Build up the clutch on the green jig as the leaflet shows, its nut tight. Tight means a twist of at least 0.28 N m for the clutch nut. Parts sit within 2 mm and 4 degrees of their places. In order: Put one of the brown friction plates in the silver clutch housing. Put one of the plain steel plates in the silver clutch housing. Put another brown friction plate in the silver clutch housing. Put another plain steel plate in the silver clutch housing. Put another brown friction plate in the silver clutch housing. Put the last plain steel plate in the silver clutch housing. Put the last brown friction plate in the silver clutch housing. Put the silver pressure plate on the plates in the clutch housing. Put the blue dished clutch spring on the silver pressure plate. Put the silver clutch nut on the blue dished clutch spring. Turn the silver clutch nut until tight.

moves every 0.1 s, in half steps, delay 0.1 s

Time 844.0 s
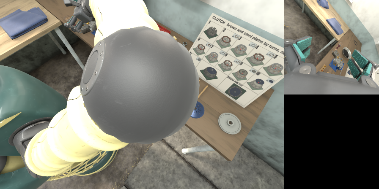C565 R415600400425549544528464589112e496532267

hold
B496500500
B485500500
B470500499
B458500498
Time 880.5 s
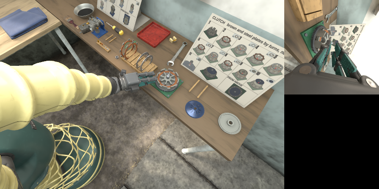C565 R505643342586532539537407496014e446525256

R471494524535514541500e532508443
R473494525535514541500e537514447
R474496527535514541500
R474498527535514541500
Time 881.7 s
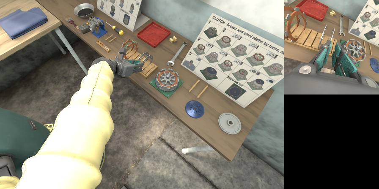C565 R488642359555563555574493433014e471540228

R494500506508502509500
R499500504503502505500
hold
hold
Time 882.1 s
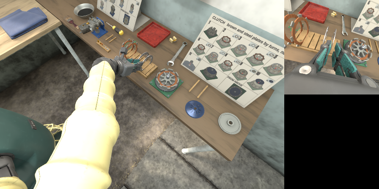C565 R487641360552563557573501432014e474543225

R498500499
hold
hold
hold
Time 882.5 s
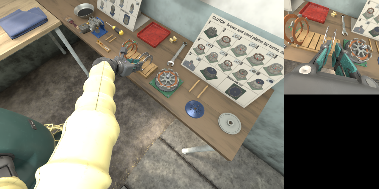C565 R487642360552563557573501432014e474543225

hold
R503504505
R508508509503500499500
R514516515
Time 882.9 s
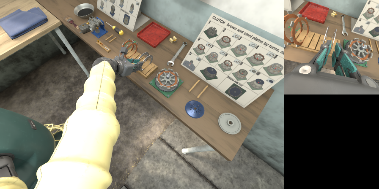C565 R488642361552563557573501432014e474544226

R518520516
R515520518
R512514515
R508510509
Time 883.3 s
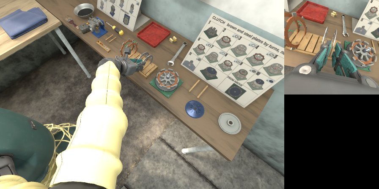C565 R491646364553563558573502432014e477547229

hold
R501500503
R499498502500498500486
hold
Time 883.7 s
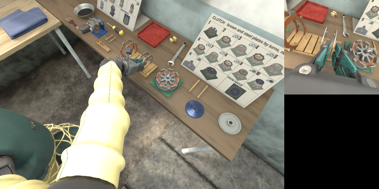C565 R492647365552563558573502432013e477548231

R500500500
hold
hold
hold
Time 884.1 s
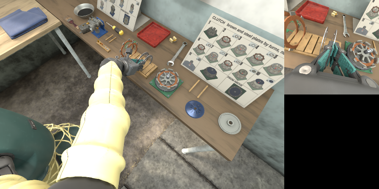C565 R492647365552563558574502432001e477548231

R500492500
R500482500
R498460499501500498500
R496442494497498495500e467460485
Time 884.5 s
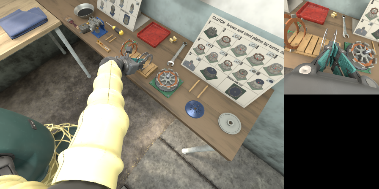C565 R492644365552563558574502432001e477547230

R489426482490492484500e449442475
R484420467484486472500e439434469
R492436461479482461500e442442472
R508460463477478456500e454458479
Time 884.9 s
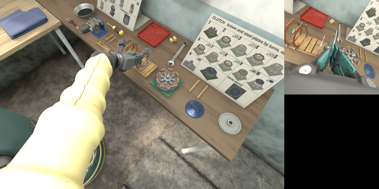C565 R490629360557559558578485439001e467536224

R525486468477476456500e471474486
R534498473476478458500e484484492
R540504475477478456500e492494497
R544510477477478456500
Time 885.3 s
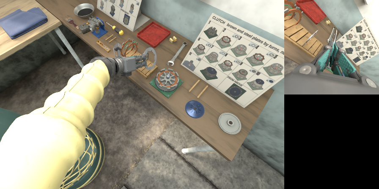C565 R496626353565549558576450459001e460530221

R545512477477478456500
R545514477477478456500
R545516477477478456500
R544518477478478459500
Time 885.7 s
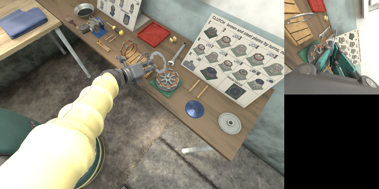C565 R506629348569538562559421483001e461530220

R541524478479478461500
R537530478479480461500
R532538479480482464500
R528544480483484469500
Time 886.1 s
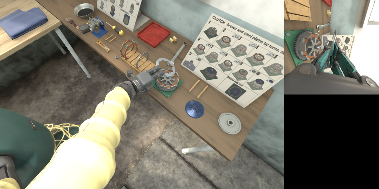C565 R515634343568528568534406505001e465535218

R522546484487488475500
R517540487491490482500
R509528492493494489500
R501512496497498495500
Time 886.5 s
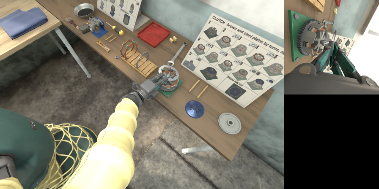C565 R519644340566523571517403516001e472541218

R498502499
hold
R500498500
hold
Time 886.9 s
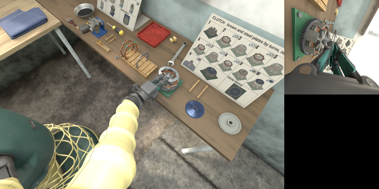C565 R519645340566523571516403516001e473542219

hold
hold
hold
hold
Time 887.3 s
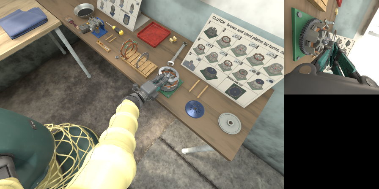C565 R519645340566523571516403516001e473542219

hold
R500508500e502502507
R500516500501498498500
R500524500
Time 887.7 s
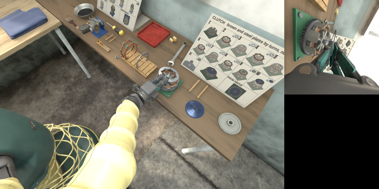C565 R519646340566523571516403517001e473542219

R501526498
R500524500
R499520502
R500512500
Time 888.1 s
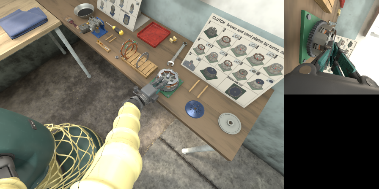C565 R520651340566522572515402516001e476546221

R500506500
hold
hold
hold
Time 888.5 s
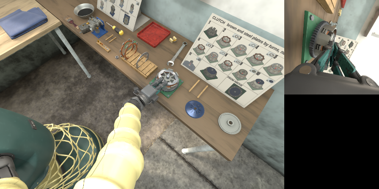C565 R520653340566522572515402516001e477547221

R498496499500500500514
R498494499500500500504
hold
hold
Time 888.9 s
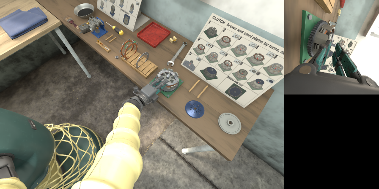C565 R519651340566522572515402516011e476547221

R499500502
hold
R498498499
R496496494
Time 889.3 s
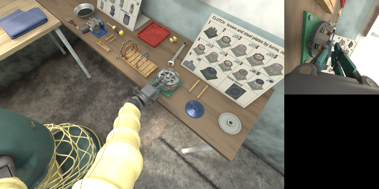C565 R520652340566522572515402516010e477547221

R489492488
R482490484
R479480480
R478470484501502503504
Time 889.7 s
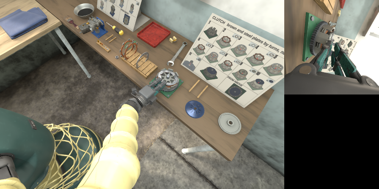C565 R517650337566522572515403516010e476546219

R463464503508510515500
R447462527513518530500
R439466543517524539500e463458541
R436472548520526542500e467464548
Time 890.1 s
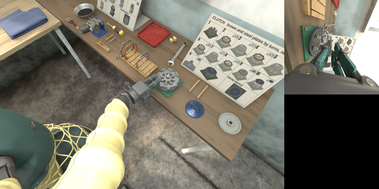C565 R508642339568528568531405507010e470540217

R437482551520526542500e474476546
R440488554520524542500e480484546
R441490556522524543500
R441492556522526543500
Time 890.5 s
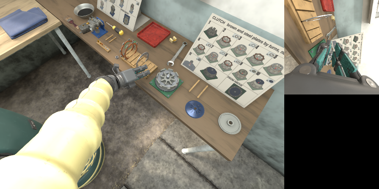C565 R495639350570540559559421485014e464534228

R444496560520526542500
R446498560520524542500
R444498560522524543500
R445498558522524543500
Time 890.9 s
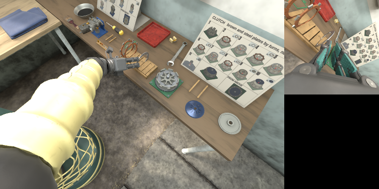C565 R482638363565554553575447460014e463533238

R447500558520524542500
R447498558520522542500
R451498553519520538500
R460498546516518533500
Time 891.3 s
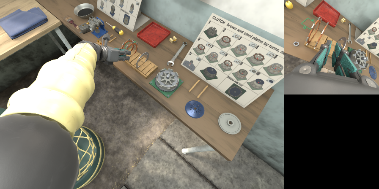C565 R470638376556565551578480441014e465537246

R468500534513514525500
R477498524509510518500
R487500513505504510500
R496498507503502505500
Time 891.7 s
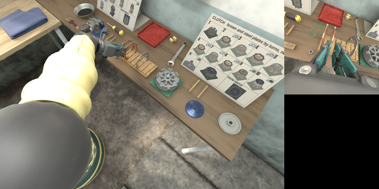C565 R464638382549570552573499432014e466540251

R499498502
hold
hold
R500500500
